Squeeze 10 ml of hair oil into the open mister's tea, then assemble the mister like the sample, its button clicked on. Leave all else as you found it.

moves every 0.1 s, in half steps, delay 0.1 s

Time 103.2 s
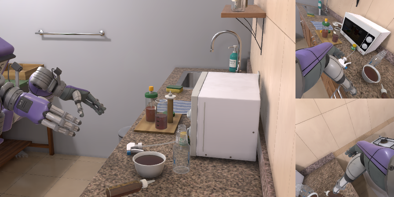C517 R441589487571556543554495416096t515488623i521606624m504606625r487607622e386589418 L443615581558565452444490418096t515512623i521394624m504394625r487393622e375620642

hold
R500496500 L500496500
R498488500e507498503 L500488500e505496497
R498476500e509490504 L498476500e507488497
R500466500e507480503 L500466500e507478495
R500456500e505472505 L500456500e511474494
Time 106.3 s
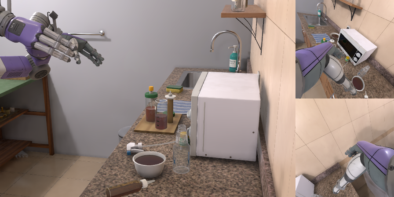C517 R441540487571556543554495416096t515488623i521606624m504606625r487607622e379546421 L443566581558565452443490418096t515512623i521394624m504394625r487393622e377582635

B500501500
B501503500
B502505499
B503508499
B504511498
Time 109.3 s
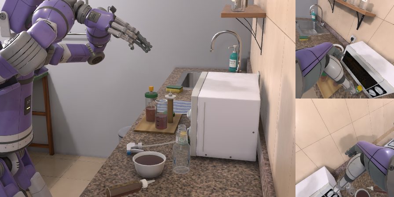C517 R481539561574556537547495412096t515488623i521606624m504606625r487607622e414546501 L490566654554565447437490423096t515512623i521394624m504394625r487393622e430582713

B513535495
B512534496
B512533496
B511532496
B511530496
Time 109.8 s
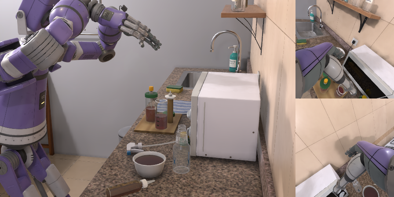C517 R489539574575556536546495411096t515488623i521606624m504606625r487607622e420546514 L500566668553565446436490424096t515512623i521394624m504394625r487393622e439582726

B510528496
B509525496
B508523497
B507520497
B506518498
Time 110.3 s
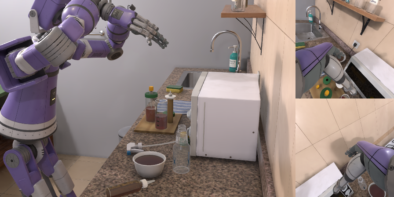C517 R496539586575556535545495411096t515488623i521606624m504606625r487607622e426546526 L508566679553565446435490425096t515512623i521394624m504394625r487393622e448582738

B506516498
B505513498
B504511498
B503508499
B502505500
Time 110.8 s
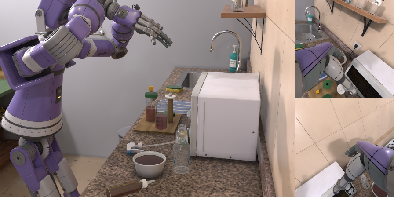C517 R500539591576556534544495410096t515488623i521606624m504606625r487607622e430546533 L513566684552565445434490425096t515512623i521394624m504394625r487393622e454582745

hold
hold
hold
hold
hold
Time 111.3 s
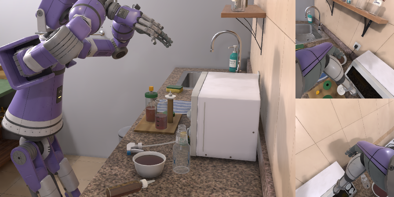C517 R500539592576556534544495410096t515488623i521606624m504606625r487607622e431546534 L513566685552565445434490425096t515512623i521394624m504394625r487393622e454582746

R499508518513494505500t500501501i500499501m500498500r500498500 L490502518505514497500t500499500i500501500m500502500r500502500
R498518532525490509500t500507501i500493501m500493500r500493500 L479504535507526493500t500493501i500507501m500507500r500507500
R496516534525490509500t500511501i500488501m500488500r500488500 L475502536507526493500t500489501i500512501m500512500r500512500e390456573
R497514528521492508500t500514501i500486501m500488500r500488500 L480498521509524494500t500485501i500514501m500512500r500512500e434482538
R498512520519494508500t500512500i500489500m500488500r500488500 L485498515509520496500t500487500i500512500m500512500r500512500e495560495
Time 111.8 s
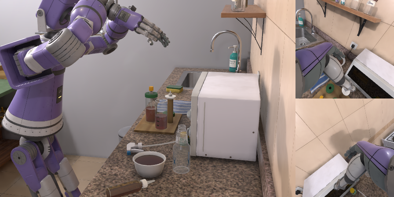C517 R499542598570554547549511414084t515497624i521596626m504597625r488597622e432548535 L509566691546566441423496436084t515503624i521404625m504403625r488403622e439577757

R502514519517494507500t500510501i500496500m500498500r500494500 L488506522507518497500t500488500i500511500m500512500r500512500e515594474
R502514523517492507500t500502500m500499500r500499500 L488508528505516497500t500487500i500511500m500512500r500512500e505584476
R497514528519492508500t500505500i500498500m500499500r500499500 L482506529507520493500t500487500i500512500m500512500r500512500e496568479
R492518539533488510500t501518499i500490500m500493500 L472514541512532488500t500499500i500500499m500501500r500506500e485586473
R491524549548484517500t500499500i500499500m500498500 L467530557520542481500t500490499i500505499m500503499r500506500
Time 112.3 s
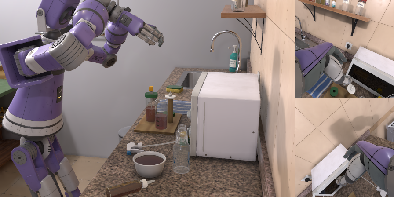C517 R499545605563549560553529421065t515509625i521587626m504590625r488589622e434551535 L504567697538568438412505452046t515483624i521423626m504421625r488421622e438594753

R489524555555484521500m500499500 L469550565527544475500t500501500i500503500m500503500r500502500
R485516556555486521500 L473568564531538467500t500497500m500505500r500503500
R482512552555488521500 L484586552531526465500t500499500i500503500m500504500r500502500
R481508545557490521500 L495600538531516465500t501488498i500506499
R481502537555492521500 L508606520531504467500t502475494i500513498m500506499
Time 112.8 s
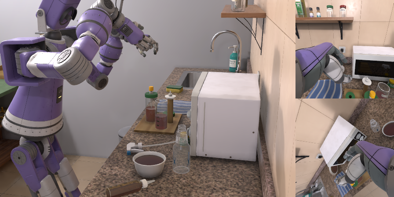C517 R494549622546518587551575458066t515506625i521587626m504588625r488588622e437565535 L498587713539574446409540489037t515478624i521428625m504426625r488426622e422628736

R481498533555492521500 L519608508530496471500t500498500i500501500m500501500
R483494525555492523500 L527606495531490475500t499510502i500495501e437562406
R486490520555494523500 L534602482532486480500e447548406
R487486514556496525500 L546592462537486489500e471534419
R488484508556496525500 L553570445543490500500e509520445
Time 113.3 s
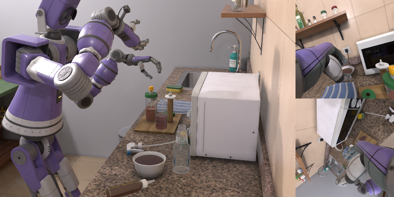C517 R489546628541485590535594500066t515506625i521587626m504588625r488588622e436575534 L505613713557576469419559495037t515479624i521427625m504427625r488426622e408642716

R492482500554496525500 L553520425541502518500e575496492
R495480495556498525500 L547480417537514532500e627470531
R499478485554498525500 L528490440525516531500
R502480478554498525500 L513530462516512523500
R501478472554498527500 L504548480506508511500
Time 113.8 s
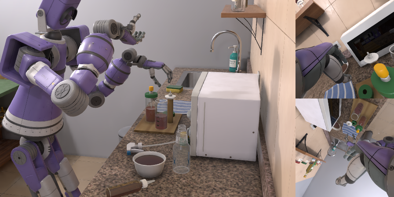C517 R488539625548450572510585552066t515506625i521587626m504588625r488588622e432591534 L516620695538592492410539518038t515480624i521427625m504427625r488426622e426639714

R504480466554498527500 L501548494501504504500
R512484460552500526500 L500532500
R517486452552500526500
R519488443554500527500
R522494437554500529500
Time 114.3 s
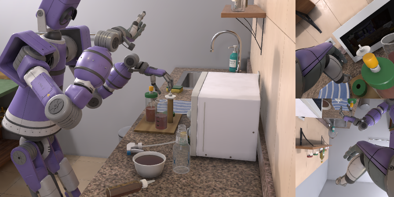C517 R492534612563435543492550586066t515506625i521587626m504588625r488588622e425603535 L516627695536593492409537520038t515480624i521427625m504427625r488426622e423641714

R523498433554500529500
R526502430554502529500
R529510424554502529500
R530516418554504529500
R531522414554504529500
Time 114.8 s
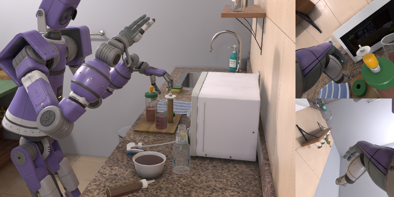C517 R500536592581442511486500599066t515506625i521587626m504588625r488588622e417612535 L516627695536593492409537520038t515480624i521427625m504427625r488426622e423641714

R529526412554506529500
R527534414554508529500
R525542413554508529500
R523550413552508528500
R521554414550510528500
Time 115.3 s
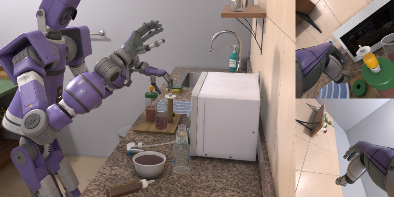C517 R507545570592464486496455589066t515506625i521587626m504588625r488588622e407612531 L516627695536593492409537520038t515480624i521427625m504427625r488426622e423641714

R519560414552514526500
R516564418550516526500
R511572421550516528500
R504572425548518526500
R498576428548520526500
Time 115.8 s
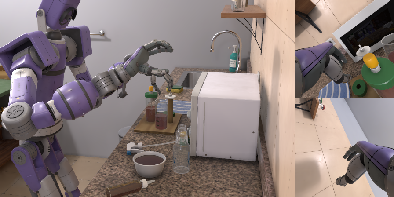C517 R511563547594500465521422559066t515506625i521587626m504588625r488588622e395603523 L516627695536593492409537520038t515480624i521427625m504427625r488426622e423641714

R495580432550522526500
R490584437550526526500e477486492
R483586440548528526500e481488494
R476586444546528523500e482492497
R471586452544530523500
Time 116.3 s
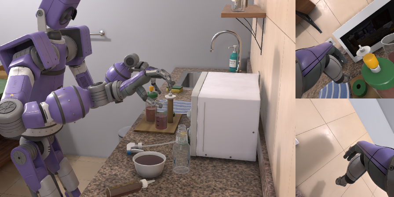C517 R508586529580539455549414513066t515506625i521587626m504588625r488588622e388600521 L516627695536593492409537520038t515480624i521427625m504427625r488426622e423641714

R464588456544534525500
R459588459544536525500
R453586467542538524500
R448582472540538524500e495506503
R439580476540540524500
